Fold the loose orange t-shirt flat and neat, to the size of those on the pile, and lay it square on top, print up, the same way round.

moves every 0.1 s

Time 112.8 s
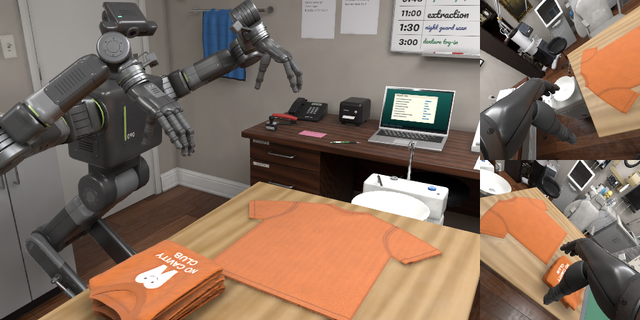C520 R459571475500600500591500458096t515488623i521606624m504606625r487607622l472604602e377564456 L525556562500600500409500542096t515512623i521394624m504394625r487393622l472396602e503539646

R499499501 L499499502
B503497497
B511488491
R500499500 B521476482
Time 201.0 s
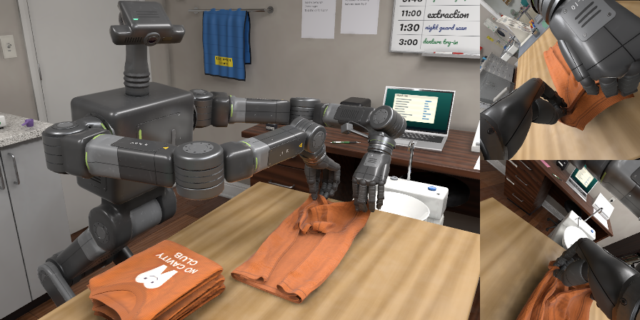C520 R549622519500600500556500583000t514538624i521553626m503552626r487547622l472548609e478575446 L575621499500600500557500582000t515459624i522448626m505450625r487453622l472451610e547579579

R503512506 L504512507
R501507504 L502507504
hold
hold
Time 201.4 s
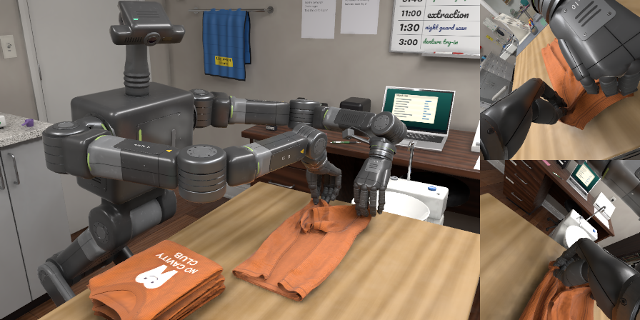C520 R550626520500600500556500583000t514538624i521553626m503552626r487547622l472548609e479577449 L576625501500600500557500582000t515459624i522448626m505450625r487453622l472451610e547581580

hold
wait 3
R499501499 L499502500
R499504499 L499506500
R498507499 L498508500
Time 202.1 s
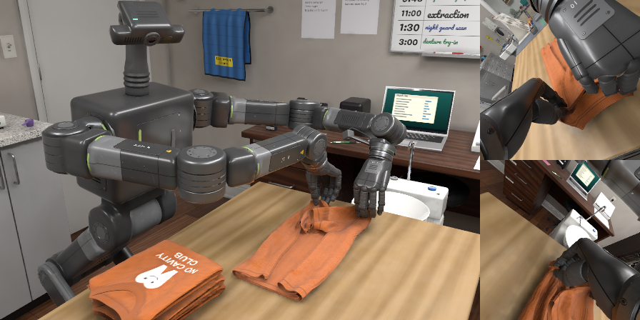C520 R550626520500600500556500583000t514538624i521553626m503552626r487547622l472548609e479578449 L576626501500600500557500582000t515459624i522448626m505450625r487453622l472451610e547582580

R498506500499500500500 L498506499
R498504500 L498504500
R499503500 L499502500
L499502500
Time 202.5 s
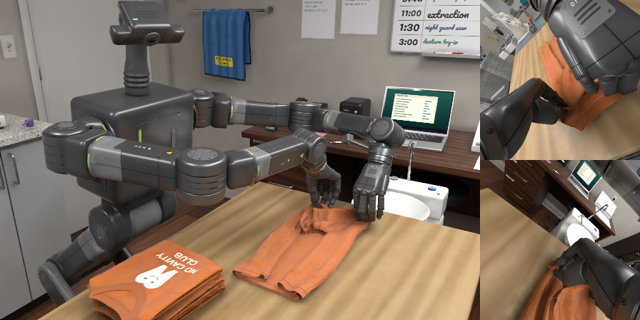C520 R550629520500600499556501583000t514538624i521553626m503552626r487547622l472548609e479579449 L576629501500600500557500582000t515459624i522448626m505450625r487453622l472451610e546583580

R499501500
R498501500 L499501500
hold
L498500500
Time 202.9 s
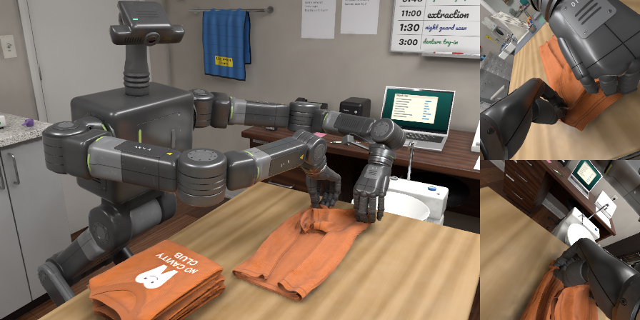C520 R550630520500600499556501583000t514538624i521553626m503552626r487547622l472548609e479579449 L576630501500600500557500582000t515459624i522448626m505450625r487453622l472451610e546583580

hold
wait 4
R499499500t504530486i498482492m502491495r500503500l500504501 L500499501t503471485i498517492m499505496r500496500l500497500
R500499502t502509495i500500498m501505498r500511501l498513501 L501499502t501492495i499499499m499493499r499486502l498487501
R501499503t500489500i499514499m501514499r499520501l499520501 L501499503t500514500i500486500m499483501r499476502l499479501
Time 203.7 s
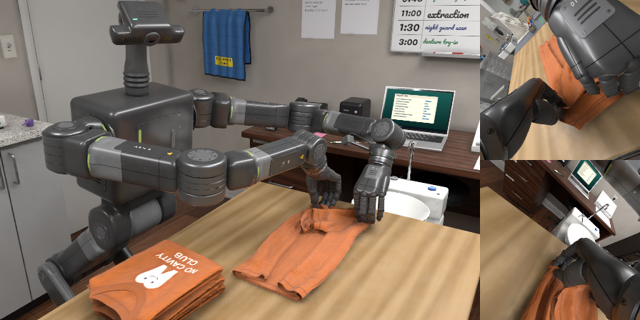C520 R551630521500600499556501583001t515539623i523555626m504555626r487554622l471556610e479579449 L577630501500600500557500582000t514458623i520445626m504446624r487445623l471444610e546583580

R501499503t500483500i498513499m500517499r499522501l501520500 L501499504t501520501i502482500m500480501r500484500l501480500
R501499503t500480501i498517498m500516499r501514499l502513499 L501499504t501523501i501483498r502493498l502488499
R501498503t500489501i499510500m500509500r501507499l502507499 L501499503t500511500i501486498r501495498l502494499
R501498503t500497500i499505500m500503500 L501499503t500503500i500490498
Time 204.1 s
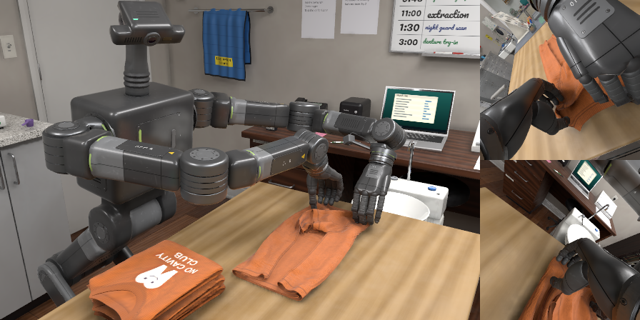C520 R551630522500600499556501583036t515521624i521571625m504572625r487571622l473572609e480579451 L578630503500600500557500582035t515479624i521428624m504429625r488433622l472427610e546583580

R500498503t500501500 L501499503t500499500i500498500
R500500503i500499500 L501499504i500500501
R501500503 L501500504t500493499m500502499r500502500l500502500
R501501503 L501500503t501486497i500504500m500504499
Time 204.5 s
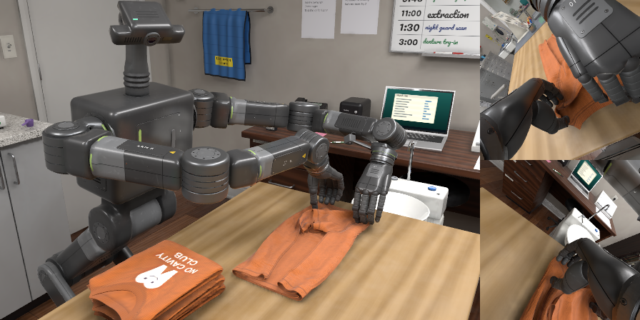C520 R552630523500600499556501583035t515522624i521572625m504572625r487572622l473574609e480580453 L579630504500600500557500582033t515475624i521424625m504429625r487429621l473427610e546583581

R501501503 L501501503t501480495i499508499m500505498
Lm500504499l500502500
R499501500t500501500 Lt500494499m500503500r500502500l500503500
Lt500503502i500501500r500503500
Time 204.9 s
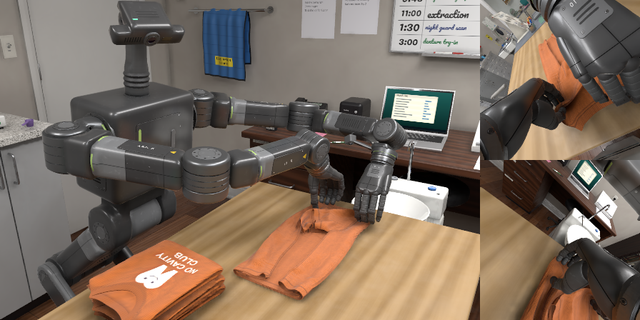C520 R553630524500600499556501583035t515522624i521571625m504572625r487572622l473574609e481580454 L579630505500600500557500582012t516459620i520431624m504434624r488432621l473430610e546584581

Lt499507503i500499501m500501501r500503500l500503500
Lt499507503i500498501r500503500
R499500500 Ll500503500
L499500500t500503501r500502500
Rt500501500 Lt500502501r500502500
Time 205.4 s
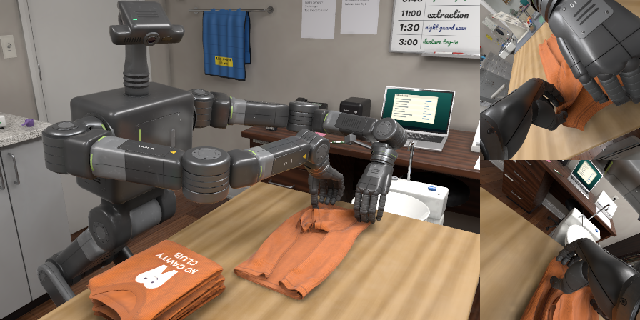C520 R553630524500600499556501583035t515522624i521571625m504572625r487572622l473574609e481580454 L579630505500600500557500582020t515467623i520430625m504434625r488435621l473434610e546583581

Lt500502501
R499497500t500502500 L499498500500499500500t500504501i501497501m500499501r500499501l500499500
R499492500 L499494500t500511501i501492501m500492501r500490501l499491501
R498486499501500500500 L499490500500498500500t500519501i500488501m500484501r500485501l499483500
R497482499t500500501 L498487499500498500500t500519500i500488500m500484500r500481499l500484500
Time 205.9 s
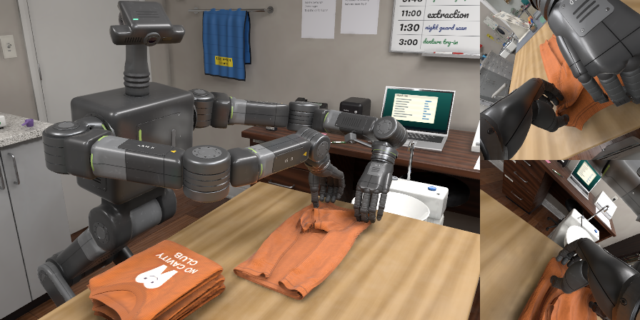C520 R553628524500600500556501583033t515523624i521571625m504572625r487572622l473574609e481579454 L579629505500600500555500583037t515478625i521423626m504427626r488428622l472425611e546583582

R497479498t500499500 L498485499500497500500m500489500r500489499l501490499
R497479498 L498484499r500493499l501494499
R497480497 L499485500500497499500
R496482497 L499486500501497500500
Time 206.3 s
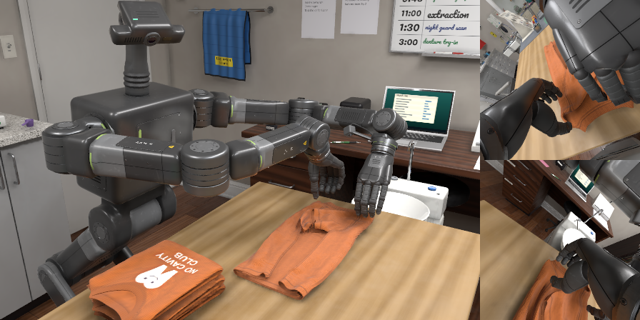C520 R552620523500600500556500583034t515523624i521571625m504572625r487572622l473574609e481575452 L579623505500600500552500585059t515490625i521416626m504416626r487416621l473414609e546581583

R495484496 L498487500500496500500
R494485495 L498488499500494500500
R492487492e496491491 L497489500499490500500
R489488488 L496490500498486500500
